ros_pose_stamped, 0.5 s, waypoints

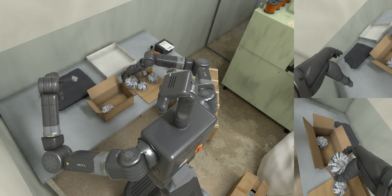R 523 -198 997, 0 0 -100, 75 66 0, 84, tips 16 -3 124, 24 96 125, 6 97 125, -10 43 56, -22 42 51. L 573 230 1207, 18 -9 -98, -92 34 -20, 96, tips 15 12 123, 21 -106 124, 4 -106 125, -13 -107 122, -28 -104 102. Base. Camera -232 426 2049, 44 -45 -78, -68 -74 5
right_pose: {position: {x: 0.5226, y: -0.1978, z: 0.9974}, orientation: {x: -0.411, y: -0.912, z: 0.001, w: 0.002}}
right_gripper: {position: 0.0843}
right_thumb: {thumb_x: 0.0161, thumb_y: -0.0028, thumb_z: 0.1244}
right_index: {index_x: 0.0236, index_y: 0.0964, index_z: 0.1251}
right_middle: {middle_x: 0.0062, middle_y: 0.0967, middle_z: 0.1252}
right_ring: {ring_x: -0.0102, ring_y: 0.0434, ring_z: 0.0556}
right_little: {little_x: -0.0221, little_y: 0.0420, little_z: 0.0511}
left_pose: {position: {x: 0.5728, y: 0.2303, z: 1.2069}, orientation: {x: -0.569, y: 0.816, z: -0.089, w: 0.049}}
left_gripper: {position: 0.0960}
left_thumb: {thumb_x: 0.0150, thumb_y: 0.0120, thumb_z: 0.1231}
left_index: {index_x: 0.0211, index_y: -0.1057, index_z: 0.1242}
left_middle: {middle_x: 0.0040, middle_y: -0.1062, middle_z: 0.1253}
left_ring: {ring_x: -0.0125, ring_y: -0.1069, ring_z: 0.1215}
left_little: {little_x: -0.0281, little_y: -0.1044, little_z: 0.1022}
base: {forward: 0.0000, left: 0.0000, turn_left: 0.000}

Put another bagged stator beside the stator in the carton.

right_pose: {position: {x: 0.5416, y: -0.1176, z: 0.9764}, orientation: {x: -0.411, y: -0.912, z: 0.000, w: 0.001}}
right_gripper: {position: 0.0693}
right_thumb: {thumb_x: 0.0163, thumb_y: 0.0202, thumb_z: 0.1254}
right_index: {index_x: 0.0221, index_y: 0.0833, index_z: 0.1261}
right_middle: {middle_x: 0.0065, middle_y: 0.0860, middle_z: 0.1251}
right_ring: {ring_x: -0.0103, ring_y: 0.0437, ring_z: 0.0554}
right_little: {little_x: -0.0214, little_y: 0.0412, little_z: 0.0509}
left_pose: {position: {x: 0.5728, y: 0.2320, z: 1.2066}, orientation: {x: -0.569, y: 0.816, z: -0.090, w: 0.048}}
base: {forward: 0.0000, left: -0.0001, turn_left: 0.000}
